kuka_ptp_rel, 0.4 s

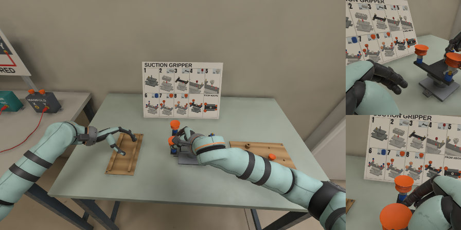R joints 44 31 -55 116 38 -85 131, 460 20 161, 16 62 -77, 97 -24 0, 21, tips 12 16 105, 12 62 106, 5 37 53. L joints 17 47 -14 103 110 -68 33, 439 188 151, -26 -72 -65, -94 34 0, 55, tips 12 -6 105, 18 -73 106, 3 -73 106. Torso joints 341. Base. Camera 98 6 627, 73 4 -68, 6 -100 0

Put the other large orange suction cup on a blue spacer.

R: PTP_REL {A1 -0.98, A2 0.17, A3 -0.20, A4 -0.14, A5 -1.92, A6 2.08, A7 -0.20}
R: GRIP(6.2)
